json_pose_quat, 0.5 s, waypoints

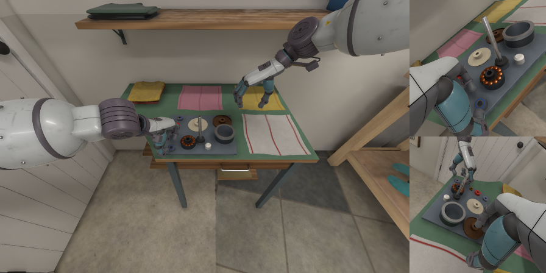R 754 -186 882, 0 0 -100, 9 100 0, 60, tips 21 18 153, 30 98 155, 6 98 154. L 625 138 771, -3 -6 -100, -94 35 1, 26, tips 24 -26 133, 25 -90 135, 8 -54 93. Base. Head 0 48. Camera 254 0 1237, 67 0 -74, 0 -100 0
{"right": {"position": [0.754, -0.186, 0.882], "rotation": [0.002, -0.047, -0.999, 0.001], "gripper": 0.060, "thumb": [0.021, 0.018, 0.153], "index": [0.030, 0.098, 0.155], "middle": [0.006, 0.098, 0.154]}, "left": {"position": [0.625, 0.138, 0.771], "rotation": [0.028, 0.570, -0.821, 0.017], "gripper": 0.026, "thumb": [0.024, -0.026, 0.133], "index": [0.025, -0.090, 0.135], "middle": [0.008, -0.054, 0.093]}, "base": [0.000, 0.000, 0.000], "head": [0.001, 0.838]}

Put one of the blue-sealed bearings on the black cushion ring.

{"right": {"position": [0.753, -0.187, 0.882], "gripper": 0.061, "thumb": [0.022, 0.018, 0.153], "index": [0.030, 0.099, 0.155]}, "left": {"position": [0.623, 0.137, 0.753], "rotation": [0.027, 0.570, -0.821, 0.018]}, "head": [-0.001, 0.838]}
